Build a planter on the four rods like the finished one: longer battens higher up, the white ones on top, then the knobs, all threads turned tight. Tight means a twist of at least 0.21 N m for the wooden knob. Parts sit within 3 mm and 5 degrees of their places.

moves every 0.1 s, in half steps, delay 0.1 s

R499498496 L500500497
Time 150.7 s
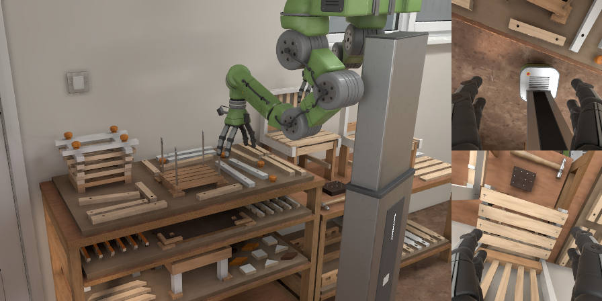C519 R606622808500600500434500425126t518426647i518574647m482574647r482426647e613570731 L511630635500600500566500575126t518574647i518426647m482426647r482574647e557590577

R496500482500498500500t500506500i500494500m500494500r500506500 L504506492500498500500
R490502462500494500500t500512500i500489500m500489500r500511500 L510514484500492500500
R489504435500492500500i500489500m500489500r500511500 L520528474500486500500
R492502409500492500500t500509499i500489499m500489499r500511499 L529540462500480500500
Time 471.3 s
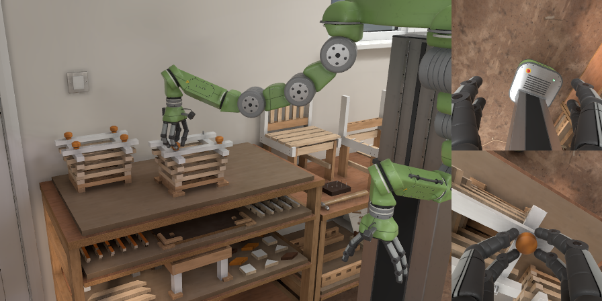C519 R453635660500600500459500409023t519481646i518520647m482519647r482480647e525589639 L600670512500600500423500564126t518574647i518426647m482426647r482574647e667623548

R504496500500388500500
R504496500498388500500
R502498500500390500500
R502498500500390502500
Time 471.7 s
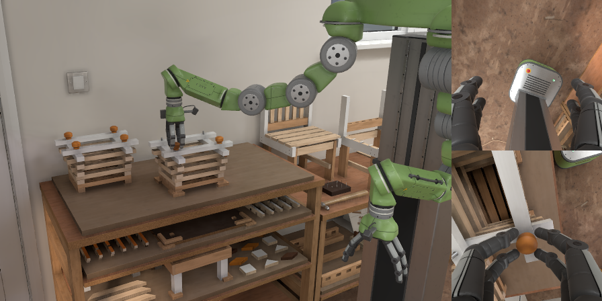C519 R453634661500600500539500408023t519481646i518520647m482519647r482480647e525587639 L600670512500600500423500564126t518574647i518426647m482426647r482574647e667623548

R502496498500390500500
R504498500500388500500
R504498498500388500500
R504498498500390500500
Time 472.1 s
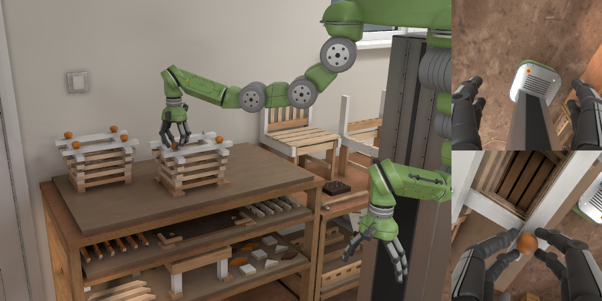C519 R453635661501600500594499467023t519481646i518520647m482519647r482480647e525584639 L600670512500600500423500564126t518574647i518426647m482426647r482574647e667623548

R502496498500390500500
R504498500500388500500
R504498500498388502500
R502498500498390502500
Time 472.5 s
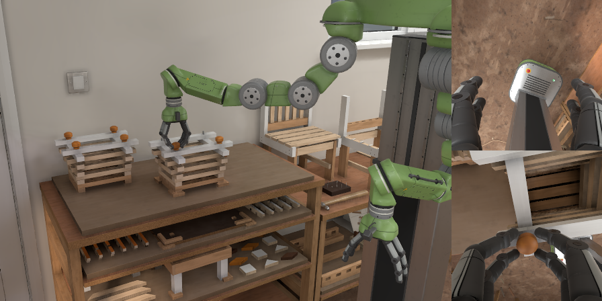C519 R453635660501600500588499548023t519481646i518520647m482519647r482480647e526581638 L600670512500600500423500564126t518574647i518426647m482426647r482574647e667623548

R502496500500390500500
R504496498500390500500
R504496500500390500500
R504498500500400500500
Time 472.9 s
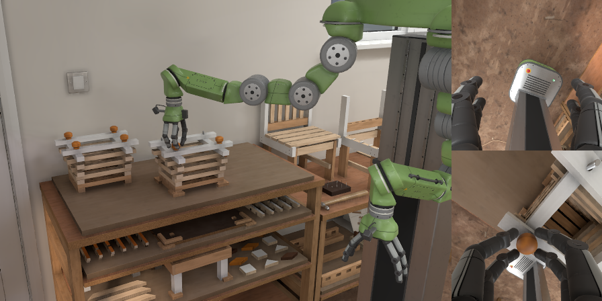C519 R453634660500600500525500597023t519481646i518520647m482519647r482480647e526578638 L600670512500600500423500564126t518574647i518426647m482426647r482574647e667623547

R502498500500416502500
R502498500500452502500
R504498500500484500500
hold
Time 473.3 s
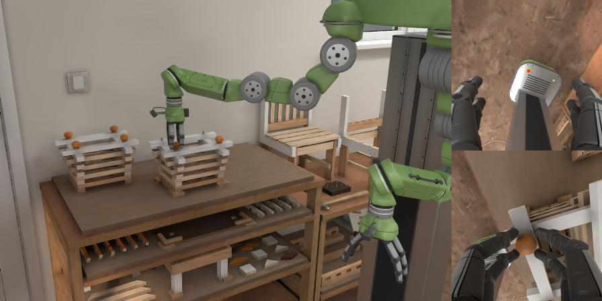C519 R453634661500600500475500597023t519481646i518520647m482519647r482480647e527575638 L600670512500600500423500564126t518574647i518426647m482426647r482574647e667623547

hold
Rt500503500i500497500m500497500r500503500
Rt500505500i500495500m500495500r500505500
R502498498500502500500r500505500
Rt500505500i500495500m500495500r500505500
Rt500505500i500495500m500495500r500506500
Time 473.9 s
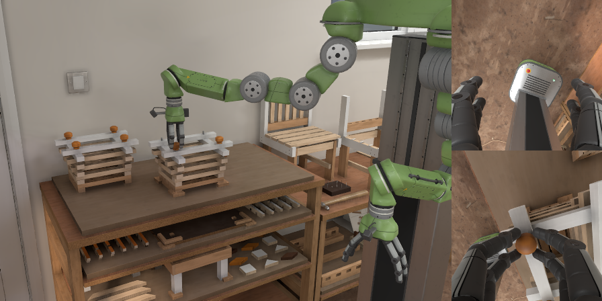C519 R453635661500600500476500597015t519485646i518516647m482516647r482484647e527575638 L600670512500600500423500564126t518574647i518426647m482426647r482574647e667623548

R504496500500502500500t500505500i500495500m500500499r500501500
Rt500505500i500495500m500501500
R502498500500506500500t500506500i500500499
R502498500500532502500t500506499i500500499
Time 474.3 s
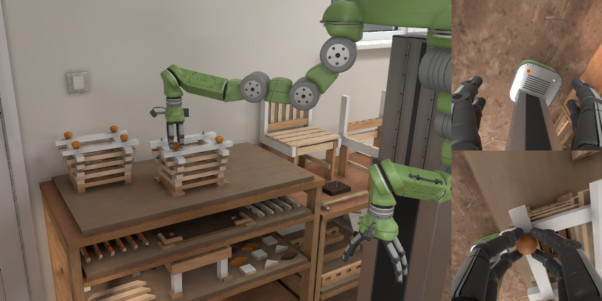C519 R453634661500600500477500597008t519489647i518512647m482515647r482486647e526575638 L600670512500600500423500564126t518574647i518426647m482426647r482574647e667623547

R504498500500564502500t500503498i500495498m500496499r500505498
R504498500500590500500t499506496i500488496m500488495r500512495
R504498500500604500500t499509495i500484494m500484493r500516494
R504498500500610500500t499512495i500485494m500484494r500515494
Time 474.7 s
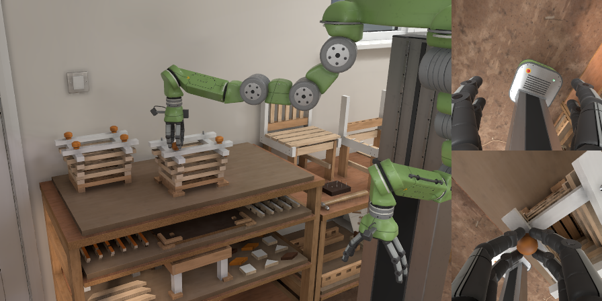C519 R453635660500600500519500598004t519491647i518510646m482514647r482487646e527577638 L600670512500600500423500564126t518574647i518426647m482426647r482574647e667623548

R504496500500612500500t500513494i500484493m500484493r500516493
R504496498500610500500i500483492m500483493r500517492
R502496498500610500500
R502496498500612500500i500483492r500518492
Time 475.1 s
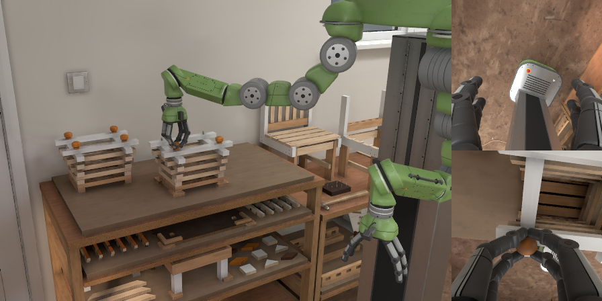C519 R453635661500600500585500553000t520495645i518508646m482512646r482488646e526581639 L600670512500600500423500564126t518574647i518426647m482426647r482574647e667623548

R502496498502612500500
R502496498502610500500
R500496498500610500500
R500496498500610500500
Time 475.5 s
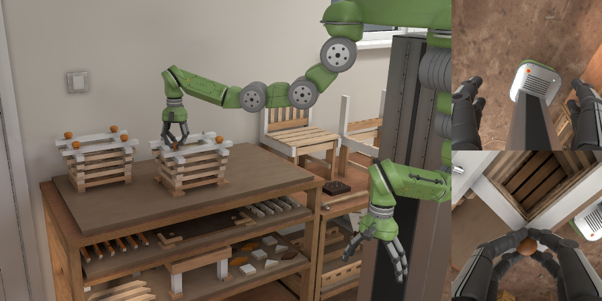C519 R453635661500600500596500473000t520496645i518508646m482512646r482489646e526584639 L600670512500600500423500564126t518574647i518426647m482426647r482574647e667623548

R500496498500612500500
R500496498500612500500
R500496498500610500500
R500496500502610500500
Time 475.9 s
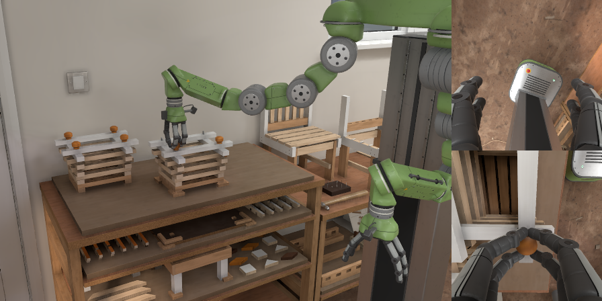C519 R453635661500600500545499411000t520496645i518508646m482512646r482489646e525587639 L600670512500600500423500564126t518574647i518426647m482426647r482574647e667623547

R500496500502612500500
R500496500500612500500
R502496500500610502500
R502496502500610500500
